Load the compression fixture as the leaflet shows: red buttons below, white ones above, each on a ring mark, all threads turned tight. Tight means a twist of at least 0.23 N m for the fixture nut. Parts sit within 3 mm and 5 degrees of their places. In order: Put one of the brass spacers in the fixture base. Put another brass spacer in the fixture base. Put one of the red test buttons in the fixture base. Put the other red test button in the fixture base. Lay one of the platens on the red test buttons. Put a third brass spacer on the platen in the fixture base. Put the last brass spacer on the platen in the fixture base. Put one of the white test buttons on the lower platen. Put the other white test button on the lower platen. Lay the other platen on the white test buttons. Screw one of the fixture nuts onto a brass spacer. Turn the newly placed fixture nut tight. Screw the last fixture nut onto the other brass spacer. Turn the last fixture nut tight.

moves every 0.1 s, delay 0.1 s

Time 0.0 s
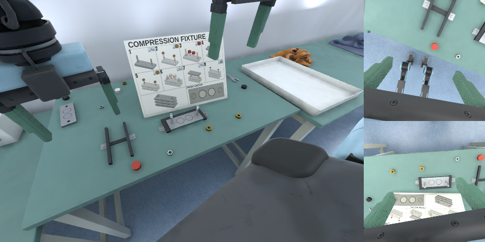C546 R528529329500600499417500444110e599486302 L453550296500600500582500557110e405509238 E466546

hold
R500497500 L500497500e499505503
R500489499e500487495 L500489500e498511507
R500480499e499477492 L500480500501500500500e500509509
R500476499501500500500e499474492 L500477499e502502508
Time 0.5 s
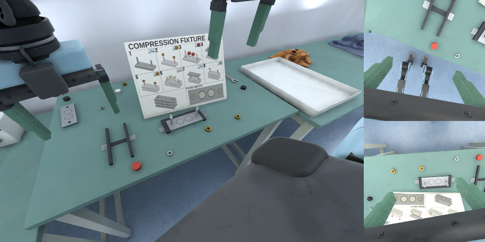C546 R527528330500600499417499444110e598484301 L452549297500600500582500557110e404516241 E466546

R500479500e499476495 L500479499e504498506
R500485501e499479497 L500485501e504498505
R500494502499500500500e499487500 L500494501499500500500e503504505
L500501501e502507504
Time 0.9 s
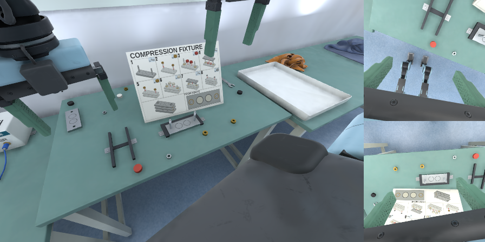C546 R526529332500600500417500444110e596484302 L451551299500600500582500557110e403524246 E466546

R500502500
hold
L500498499
R500499500 L499500499
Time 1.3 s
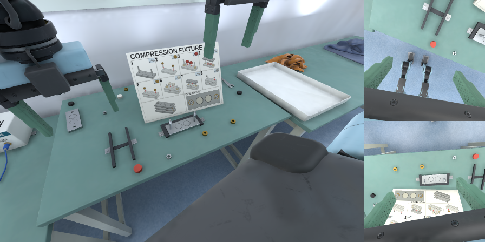C546 R526529332500600499417499444110e596484302 L451551299500600500582500557110e404525246 E466546

L494502493e492497492
L488506484e483495483
L479509473e473491470
L473512464e467485457
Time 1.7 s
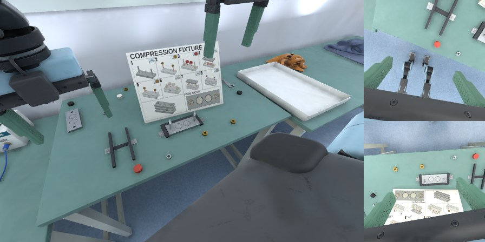C546 R526529332500600499417499444110e596484302 L446553293500600500582500557110e396523239 E466546

L470514461e469481451
L470515460e471493452
L470514461e473506455
L469514461e476511455
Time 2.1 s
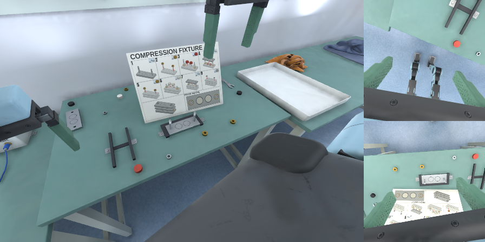C546 R526529332500600499417499444110e596484302 L434559278500600500582500557110e386519223 E466546

L469514460
L470515460
L470514461
L469514461
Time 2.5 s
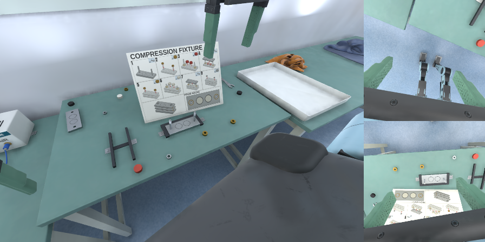C546 R526529332500600499417499444110e597484302 L419566258500600500582500557110e375527196 E466546

L469514461e494514447
L470514460e498514445
L470514461e502514444
L469515461
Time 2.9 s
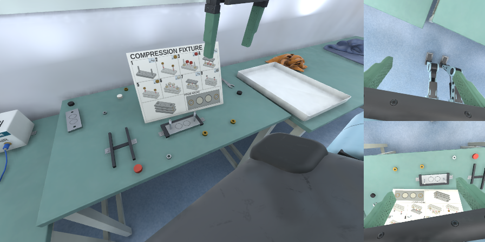C546 R526529332500600499417499444110e597484302 L406572240500600500582500557110e374533172 E466546

L471514462
L473513465
L480509473
L486506482
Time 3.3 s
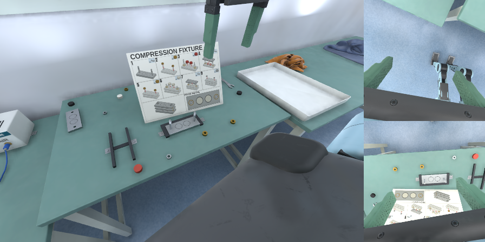C546 R526529332500600499417499444110e597484302 L395578226500600500582500557110e379539152 E466546

L492503491
L497501497
hold
hold
hold
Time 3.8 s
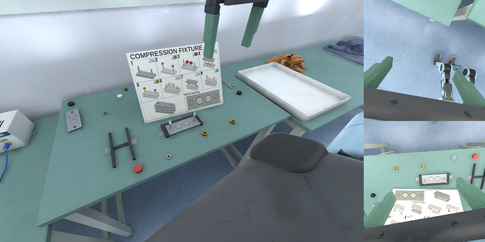C546 R526529332500600499417499444110e596484302 L393579223500600500582500557110e380540149 E466546

R502500501
R506501504
R512501507501500501500e509504497
R518502509e513505495
R523503510501500501500e517508495
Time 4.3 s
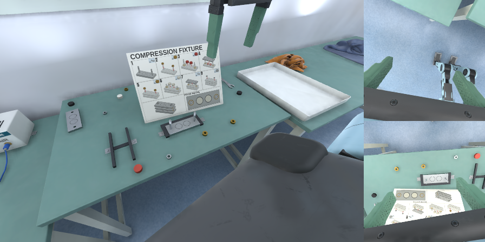C546 R530530334499600500417499444110e600486301 L393579223500600500582500557110e381540149 E466546

R527505512501500501500e520512495
R530508514501500502500e523515495
R533512514501499502500e525518495 L500500500
R535515513501498502500e526521495
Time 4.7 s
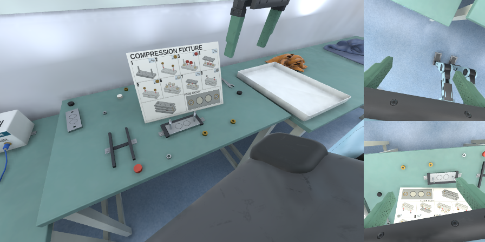C546 R542532340496600501417498444110e610492299 L393579223500600500582500557110e381540149 E466546

R535519512500497502500e526525496
R534524511499496502500e525529497
R531529510499495502500e523532498
R527533508499493502500e521536500
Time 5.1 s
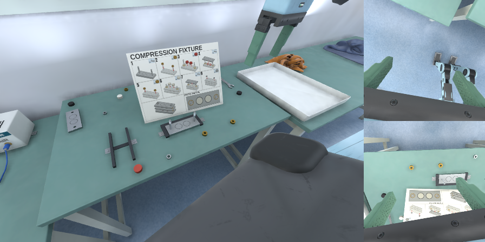C546 R557542345492600501421494439110e621506298 L393579223500600500582500557110e380540149 E466546

R521536507498490502500e517538504
R514539505497488503500e513539506
R506541503498486503500e509540508
R498541502498484502500e504541512
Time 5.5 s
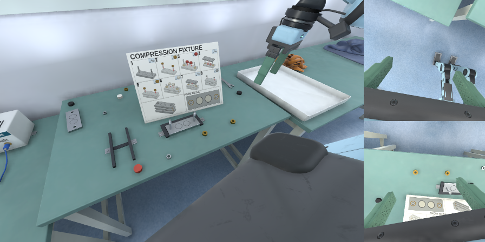C546 R565558348487599496432488428110e628523300 L393579223500600500582500557110e380540149 E466546

R491541501499482501500e498540516
R484539500499480501500e495539517
R478536499500479501500e489535519
R473532498501478501500e486532521
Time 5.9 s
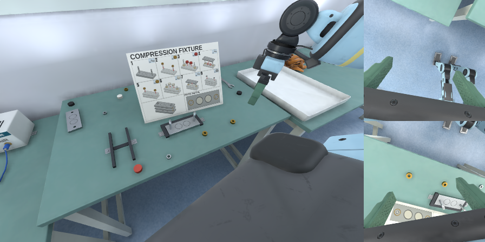C546 R560576348487599490456485412110e625540307 L393579223500600500582500557110e380540149 E466546

R470528497502477500500e483528521
R468523497503477500500e478522522
R467519497503477499500e478517521
R468516496504478499500e476514520
